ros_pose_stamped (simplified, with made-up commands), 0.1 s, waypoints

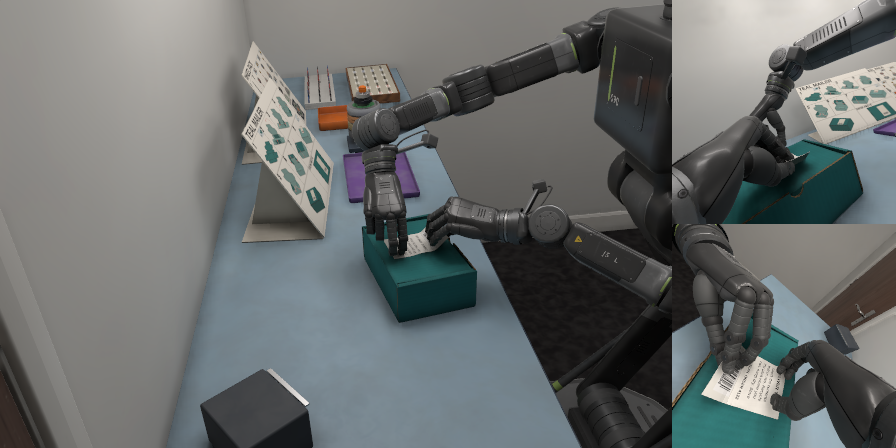R 533 110 995, 0 0 -100, -2 100 0, 29, tips 15 24 124, 24 69 125, 6 68 125, -10 40 66, -21 39 60. L 450 91 1007, 55 -51 -66, -74 7 -67, 0, tips 15 -36 125, 20 -49 125, 4 -49 126, -12 -46 121, -27 -49 109. Base. Camera 636 1141 1617, 1 -88 -48, -100 4 -8
right_pose: {position: {x: 0.5334, y: 0.1101, z: 0.9949}, orientation: {x: -0.010, y: 1.000, z: 0.002, w: 0.000}}
right_gripper: {position: 0.0295}
right_thumb: {thumb_x: 0.0147, thumb_y: 0.0243, thumb_z: 0.1244}
right_index: {index_x: 0.0239, index_y: 0.0692, index_z: 0.1252}
right_middle: {middle_x: 0.0061, middle_y: 0.0683, middle_z: 0.1246}
right_ring: {ring_x: -0.0096, ring_y: 0.0401, ring_z: 0.0658}
right_little: {little_x: -0.0212, little_y: 0.0391, little_z: 0.0599}
left_pose: {position: {x: 0.4505, y: 0.0908, z: 1.0072}, orientation: {x: -0.548, y: 0.726, z: -0.408, w: 0.071}}
left_gripper: {position: 0.0000}
left_thumb: {thumb_x: 0.0149, thumb_y: -0.0365, thumb_z: 0.1251}
left_index: {index_x: 0.0205, index_y: -0.0486, index_z: 0.1249}
left_middle: {middle_x: 0.0035, middle_y: -0.0492, middle_z: 0.1260}
left_ring: {ring_x: -0.0119, ring_y: -0.0458, ring_z: 0.1212}
left_little: {little_x: -0.0271, little_y: -0.0494, little_z: 0.1091}
base: {forward: 0.0000, left: 0.0000, turn_left: 0.000}

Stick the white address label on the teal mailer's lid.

right_pose: {position: {x: 0.5341, y: 0.1090, z: 0.9886}, orientation: {x: -0.007, y: 1.000, z: 0.000, w: -0.001}}
right_gripper: {position: 0.0298}
right_thumb: {thumb_x: 0.0149, thumb_y: 0.0242, thumb_z: 0.1246}
right_index: {index_x: 0.0239, index_y: 0.0691, index_z: 0.1256}
right_middle: {middle_x: 0.0063, middle_y: 0.0703, middle_z: 0.1256}
right_ring: {ring_x: -0.0097, ring_y: 0.0401, ring_z: 0.0659}
right_little: {little_x: -0.0210, little_y: 0.0392, little_z: 0.0600}
left_pose: {position: {x: 0.4513, y: 0.0905, z: 1.0069}, orientation: {x: -0.549, y: 0.727, z: -0.407, w: 0.071}}
left_thumb: {thumb_x: 0.0148, thumb_y: -0.0356, thumb_z: 0.1251}
left_index: {index_x: 0.0205, index_y: -0.0527, index_z: 0.1265}
left_middle: {middle_x: 0.0036, middle_y: -0.0518, middle_z: 0.1259}
left_ring: {ring_x: -0.0119, ring_y: -0.0483, ring_z: 0.1212}
left_little: {little_x: -0.0271, little_y: -0.0520, little_z: 0.1091}
base: {forward: 0.0000, left: -0.0002, turn_left: 0.000}
